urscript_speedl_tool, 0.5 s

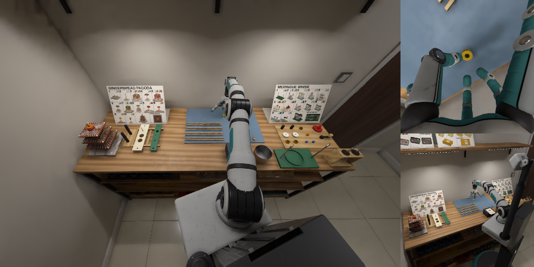R 209 752 838, 0 100 0, 10 0 99, 40, tips 0 -28 147, 113 -37 129, 16 23 147, -16 22 147, -113 -37 129. Base. Camera 1686, 0 79 62, 100 0 0

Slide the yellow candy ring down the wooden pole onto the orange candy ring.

speedl(in_tool([0.001, -0.002, 0.095, 0.00, 0.00, 0.00]), a=5)
rq_move(190)
set_thumb([0.000, 0.000, 0.000])
set_index([0.000, 0.000, 0.000])
set_middle([0.000, 0.000, 0.000])
set_ring([0.000, 0.000, 0.000])
set_little([0.000, 0.000, 0.000])
set_base([0.000, 0.000, 0.000])
